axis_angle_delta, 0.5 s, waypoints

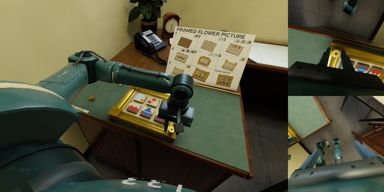R 373 -185 1047, 0 0 -100, 0 -100 0, 110. L 399 147 817, 0 0 -100, -27 96 0, 34. Base. Head 37 43. Camera 95 50 1272, 58 44 -68, 61 -80 0

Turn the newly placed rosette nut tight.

right position: 0.0 0.0 0.0
left position: 0.0 0.0 0.0; rotation: 0.00 0.00 1.00 64.1
base: 0.0 0.0 0.0
head: -0.1 0.0
